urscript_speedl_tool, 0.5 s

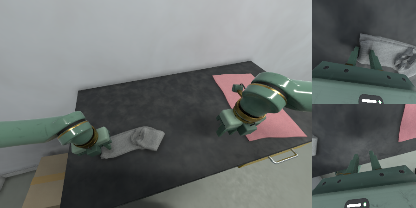R 242 410 230, -2 100 10, 98 0 18, 32. L -206 507 209, 6 99 14, 92 -11 39, 32. Base. Head 0 49. Camera 1363, 0 75 66, 100 0 0

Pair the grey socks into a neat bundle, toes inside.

speedl(in_tool([0.000, 0.000, 0.000, 0.00, 0.00, 0.00]), a=5) # right
rq_move(181) # right
speedl(in_tool([0.000, 0.019, 0.000, -0.02, 0.01, 0.00]), a=5) # left
rq_move(212) # left
set_base([0.000, 0.000, 0.000])
set_head([0.00, 0.00])
